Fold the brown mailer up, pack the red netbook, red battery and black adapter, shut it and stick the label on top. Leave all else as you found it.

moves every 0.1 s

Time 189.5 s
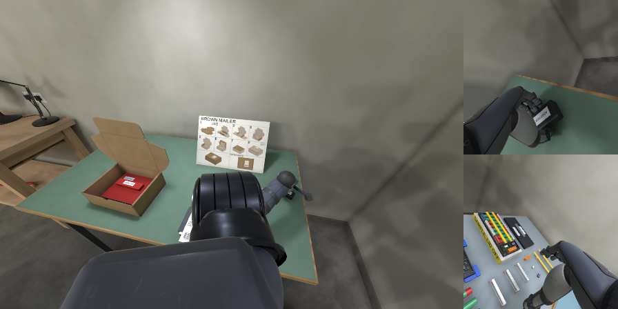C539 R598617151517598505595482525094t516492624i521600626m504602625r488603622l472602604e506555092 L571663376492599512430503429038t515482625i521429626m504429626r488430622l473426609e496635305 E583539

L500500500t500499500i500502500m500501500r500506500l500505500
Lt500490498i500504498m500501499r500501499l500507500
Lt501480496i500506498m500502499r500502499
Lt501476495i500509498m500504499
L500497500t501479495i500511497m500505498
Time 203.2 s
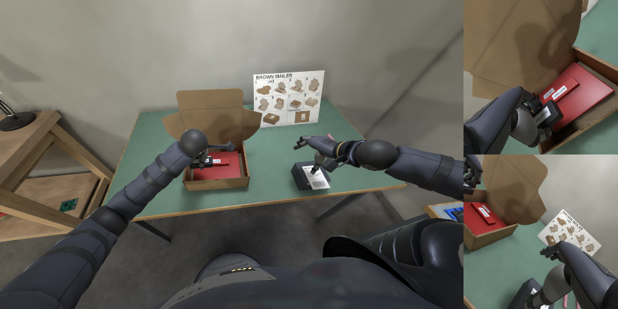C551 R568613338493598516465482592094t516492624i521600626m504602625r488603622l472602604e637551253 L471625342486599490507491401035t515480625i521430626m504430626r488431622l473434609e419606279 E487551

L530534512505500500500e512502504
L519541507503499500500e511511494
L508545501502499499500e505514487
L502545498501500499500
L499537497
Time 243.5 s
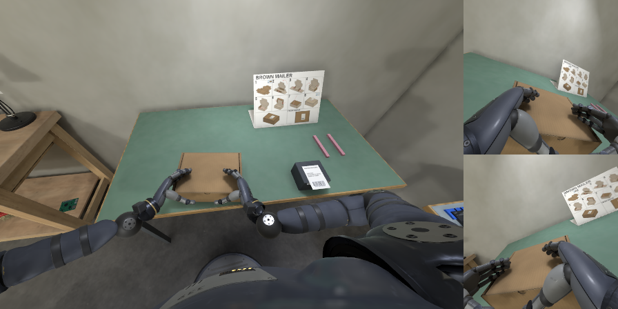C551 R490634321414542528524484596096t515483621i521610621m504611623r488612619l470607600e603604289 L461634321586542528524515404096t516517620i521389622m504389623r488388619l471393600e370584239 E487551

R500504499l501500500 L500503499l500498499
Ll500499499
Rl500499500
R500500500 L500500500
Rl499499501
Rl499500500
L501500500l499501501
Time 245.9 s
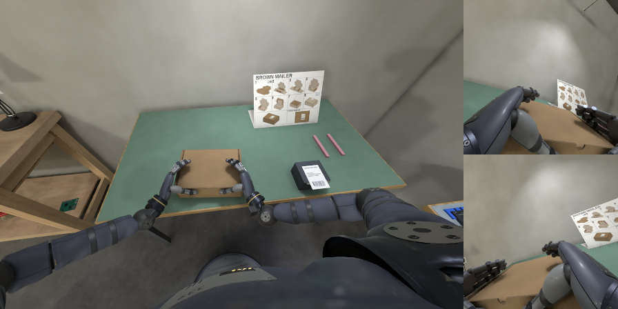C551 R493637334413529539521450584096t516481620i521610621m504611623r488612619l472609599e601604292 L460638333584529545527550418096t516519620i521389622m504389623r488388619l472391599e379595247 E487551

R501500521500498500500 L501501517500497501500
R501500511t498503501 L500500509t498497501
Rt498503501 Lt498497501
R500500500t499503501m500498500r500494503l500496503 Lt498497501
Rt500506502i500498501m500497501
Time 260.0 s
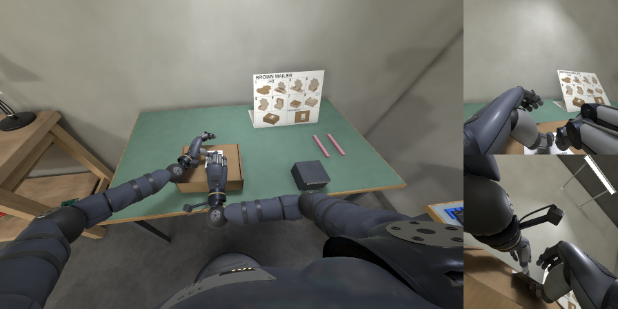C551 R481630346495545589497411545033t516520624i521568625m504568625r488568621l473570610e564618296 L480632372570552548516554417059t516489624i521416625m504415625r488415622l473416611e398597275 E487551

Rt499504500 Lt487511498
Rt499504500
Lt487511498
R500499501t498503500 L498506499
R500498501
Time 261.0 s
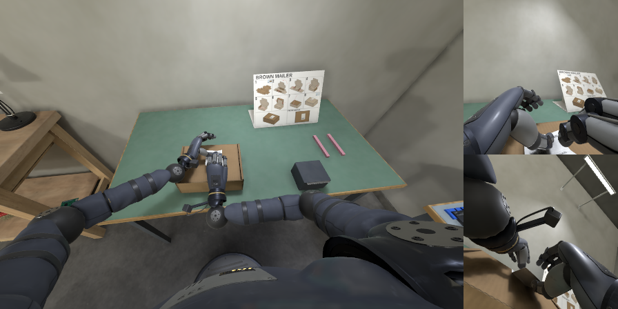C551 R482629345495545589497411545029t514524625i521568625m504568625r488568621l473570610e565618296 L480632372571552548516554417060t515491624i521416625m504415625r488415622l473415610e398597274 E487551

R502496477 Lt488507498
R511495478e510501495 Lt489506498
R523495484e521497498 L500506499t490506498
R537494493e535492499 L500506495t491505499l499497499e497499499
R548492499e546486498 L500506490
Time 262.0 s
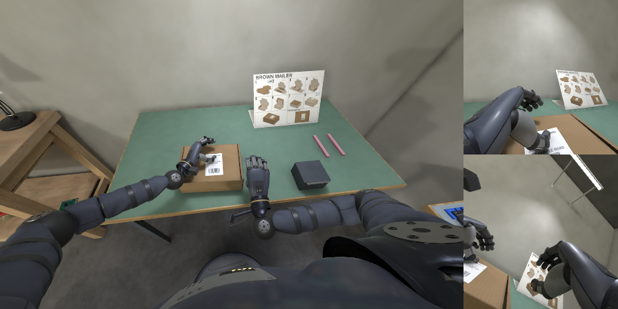C551 R519621336494545589497411545028t515525625i521568625m504568625r488568621l473570610e601605291 L480633365570553548516555418054t512485622i521416625m504415625r488415622l473416611e394596272 E487551

R511498501 L501504485t498510500
R500500500500501500500 L500505485t499510500
L500504485t499510500
L501504485t499510500l499498499
L501504485
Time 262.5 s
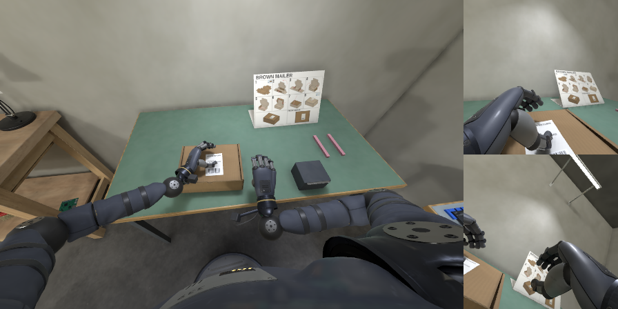C551 R522620336495545589497411545028t515525625i521568625m504568625r488568621l473570610e604603290 L480634358570553548516554418057t515487622i521416625m504415625r488415622l473414610e392596268 E487551

L501504485t498509500
L501503486l500498499
L501503485l499497499
L501503486
L501503491l499496499
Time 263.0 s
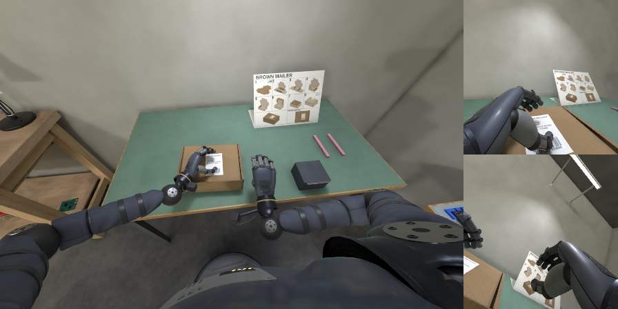C551 R522620336495545589497411545028t515525625i521568625m504568625r488568621l473570610e604603290 L481634351570553548516554418058t516489622i521416625m504415625r488415622l473416611e389597264 E487551

hold
hold
hold
Ll499498499
L500503496
L500503492t496508500
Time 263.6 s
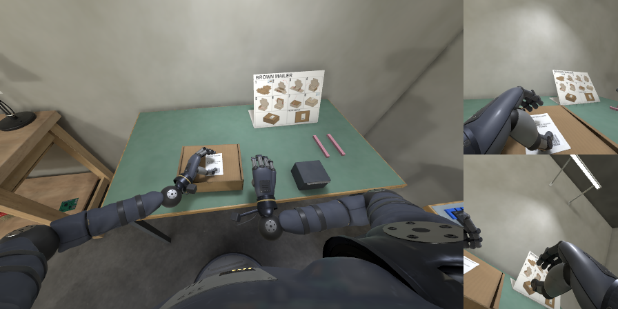C551 R522620336495545589497411545028t515525625i521568625m504568625r488568621l473570610e604603290 L481634349570553548516554418058t516489622i521416625m504415625r488415622l473415610e389597264 E487551

L500503490l500498499
L500503489l500497499
L500503490
hold
L500503498
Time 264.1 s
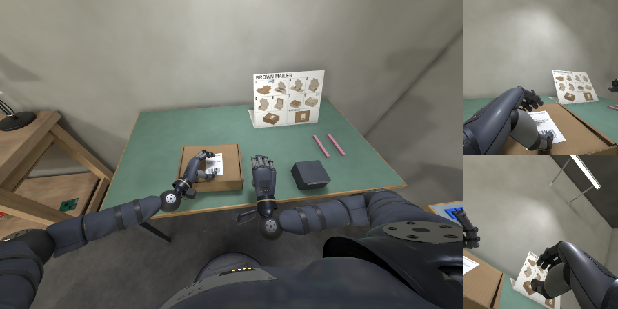C551 R522620336495545589497411545028t515525625i521568625m504568625r488568621l473570610e604603290 L481634346570553548516554418058t516489622i521416625m504415625r488415622l474416610e388597262 E487551

hold
Ll499498499
R505499501t500492500i500508500m500508500r500509500l500508500 L498493500t495519499i500490500m500490500r500491500l500493498
R515498501t500484500i500517500m500517500r500513501l500517500 L494475501t495525499i500486500m500485500r500486500l499487496
R522497501t500477500i500523500m500519501r500519501l499522498 L482467505t497522498i500487500
R524496501t500481500i500518500m500518500r500517500l500516497 L467473510t502504501r500494500l499492497
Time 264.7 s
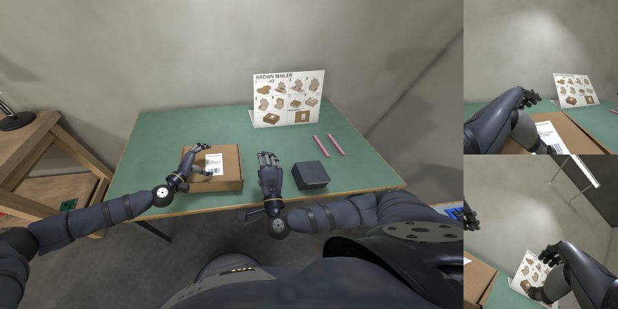C551 R529619336495545589497411545065t515507625i521588626m504586626r488585622l472591609e608599288 L475625347570553548515554417096t511513621i521401626m504401625r488402622l473405607e383592261 E487551

R523496501r500513499l500508497 L455482512t503495503r500498500l499494497
R522496501 L451485512t503493503l499496498e480481482
R517497501 L451486512
R509498501 L453487511
L454487510
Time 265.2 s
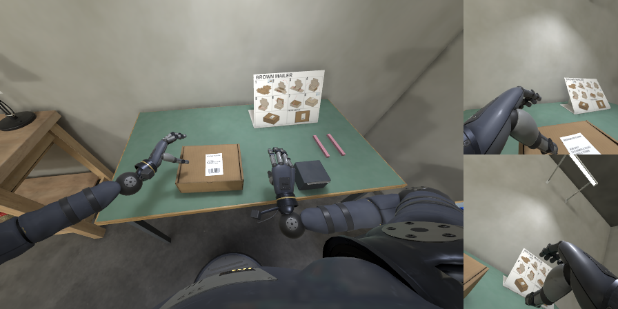C551 R537618337495545589497411545080t515499625i521594626m504594625r488594621l473592608e616591285 L452617353570553548515554417091t515506624i521401626m504401625r488401622l473403606e374583252 E487551

L454488510e491492484
L462491509e491483494
L480494505e495487500
R500501500
hold
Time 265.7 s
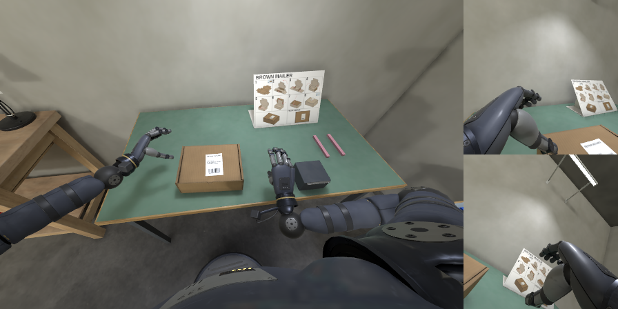C551 R537618337495545589497411545080t515499625i521594626m504594625r488594621l473592608e616592285 L437614356570553548515554417091t515506624i521401626m504401625r488401622l473403606e371578247 E487551

hold
hold
hold
L501500500
hold
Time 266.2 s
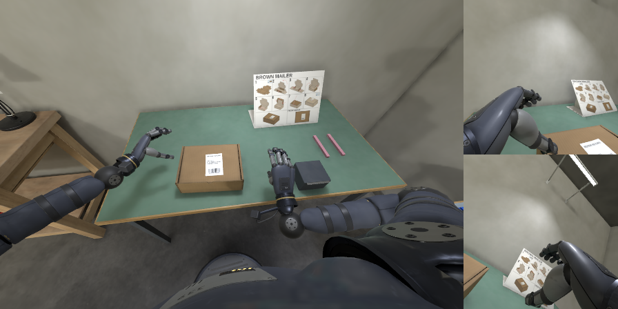C551 R537618337495545589497411545080t515499625i521594626m504594625r488594621l473592608e616592285 L438614356570553548515554417091t515506624i521401626m504401625r488401622l473403606e371579248 E487551

hold
hold
L520506506
L539513511e517523520
L549517513
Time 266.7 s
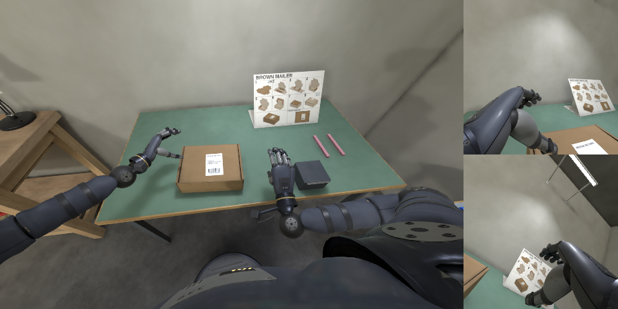C551 R537618337495545589497411545080t515499625i521594626m504594625r488594621l473592608e616592286 L449617359570553548515554417091t515506624i521401626m504401625r488400622l473403606e374584252 E487551

L547516515
L547517514
L545516513
L540515510
L534514507
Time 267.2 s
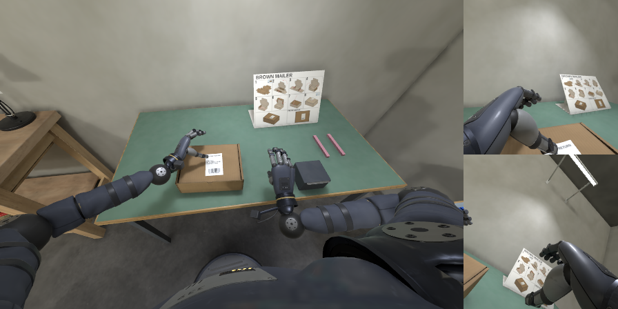C551 R537618337495545589497411545080t515499625i521594626m504594625r488594621l473592608e616592285 L472625366570553548515554417091t515506624i521401626m504401625r488400622l473403606e387591268 E487551

L527514504
L520514502
L510513501
L503511501
L499507504t499500500
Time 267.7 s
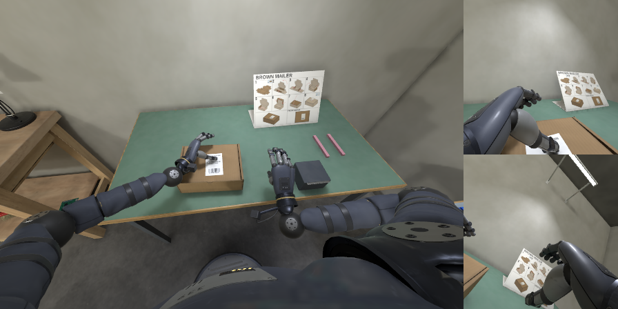C551 R537618337495545589497411545080t515499625i521594626m504594625r488594621l473592608e616592286 L479631367570553548516554417089t518505625i521401626m504401625r488400622l473403606e394596272 E487551

L500505508t496501499
L500504511t494501499
L500503512t491501499
L500504512t490497500
L500504511t488497500
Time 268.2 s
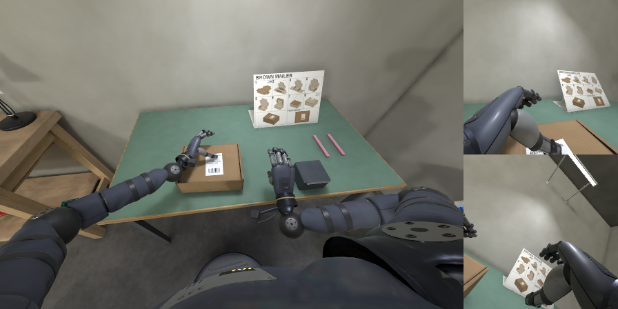C551 R537618337495545589497411545080t515499625i521594626m504594625r488594621l473592608e616592286 L479631372571553547515553417094t522509623i521401626m504401625r488400622l473403606e396596274 E487551

L500504508t487495501
L500504505501499501500t486494501
Lt485493501
Lt484492500
L499502502t484493500
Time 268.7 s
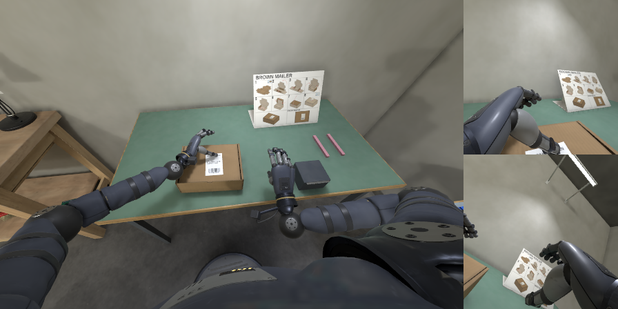C551 R537618337495545589497411545080t515499625i521594626m504594625r488594621l473592608e616592286 L479631373571553546515552416092t519508624i521401626m504401625r488400622l473403606e397596275 E487551

L497487502
L492472500t485497499
L479471493t499501499
L466481486t508503500e472485481
L459487483t510504500e471490473
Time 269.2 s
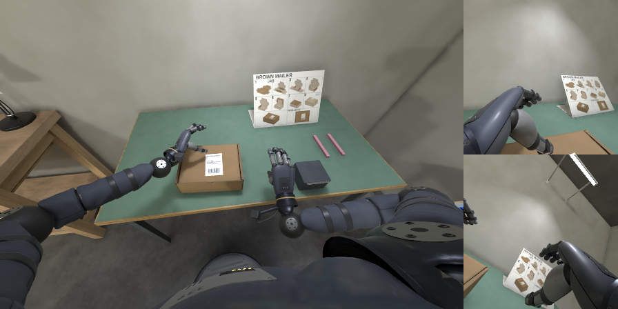C551 R537618337495545589497411545080t515499625i521594626m504594625r488594621l473592608e616592285 L470621370570554548516554417087t508503624i521401626m504401625r488400622l473403606e388588271 E487551

L458488483t507503500e473492470
L459489484e476495467
L459489484e480497466
L459488484e483501464
L459488484e484498466
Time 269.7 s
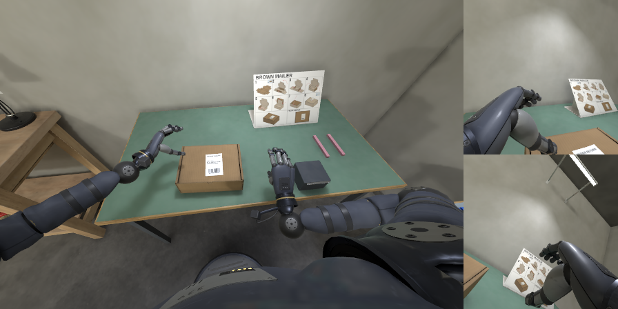C551 R537618337495545589497411545080t515499625i521594626m504594625r488594621l473592608e616592285 L446614361570553548515554417090t514506624i521401626m504401625r488400622l472402606e376585254 E487551

L461489484e482482475
L463490486e482471482
L476493490e488478489
hold
L500499500
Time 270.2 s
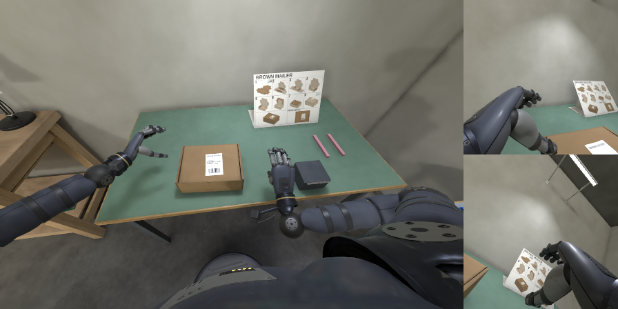C551 R537618337495545589497411545080t515499625i521594626m504594625r488594621l473592608e616592286 L433611356570553548516554417090t514506624i521401626m504401625r488400622l472402606e369577245 E487551

hold
hold
hold
hold
hold
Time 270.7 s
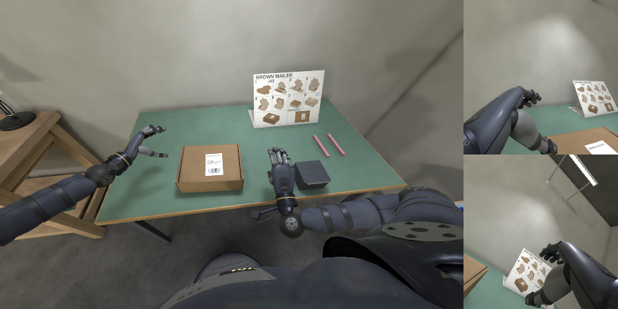C551 R537618337495545589497411545080t515499625i521594626m504594625r488594621l473592608e616592286 L433611356570553548516554417090t515506624i521401626m504401625r488400622l472402606e369576245 E487551

hold
hold
hold
hold
hold
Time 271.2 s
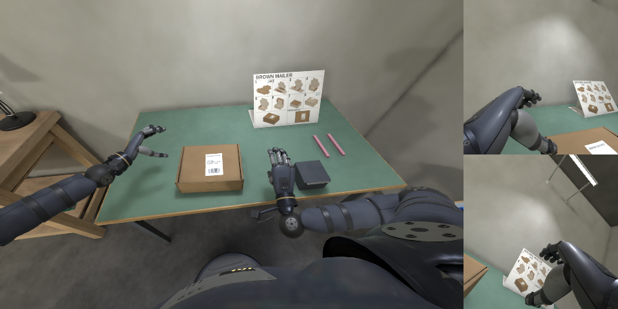C551 R537618337495545589497411545080t515499625i521594626m504594625r488594621l473592608e616592285 L433611356570553548516554417090t515506624i521401626m504401625r488400622l472402606e369576245 E487551

done
